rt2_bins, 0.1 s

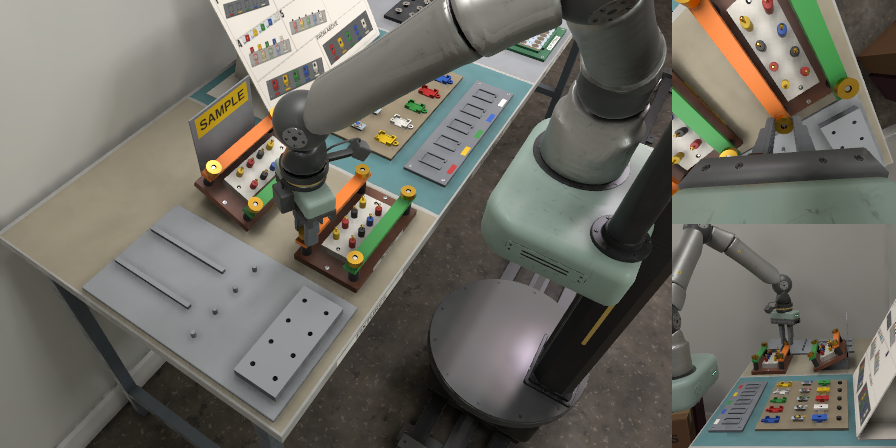R 354 393 70, 0 0 -100, -88 48 0, 25. Base. Camera 18 841 755, 34 -54 -77, -84 -55 2

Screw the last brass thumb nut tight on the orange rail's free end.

0 128 128 128 128 128 150 220 128 128 128
